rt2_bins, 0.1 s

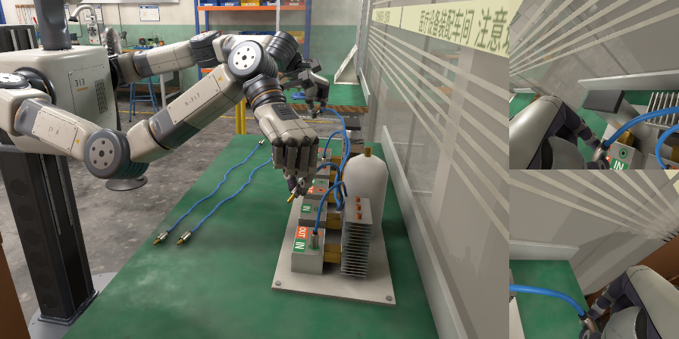R 754 -372 1014, 8 -15 -99, 67 -73 17, 3, tips 15 34 124, 16 59 125, 7 45 63, -10 43 56, -22 42 50. L 751 135 1013, 7 16 -99, -65 -74 -16, 2, tips 15 -35 124, 16 -59 126, 7 -45 62, -10 -43 55, -22 -42 51. Base. Camera 808 -936 1278, -20 90 -38, 98 22 0

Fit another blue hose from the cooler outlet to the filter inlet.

0 130 136 123 141 122 125 255 128 128 128 128 128 128 128 128 128 128 128 128 128 128 128 130 120 124 115 122 132 255 128 128 128 128 128 128 128 128 128 128 128 128 128 128 128 128 128 128
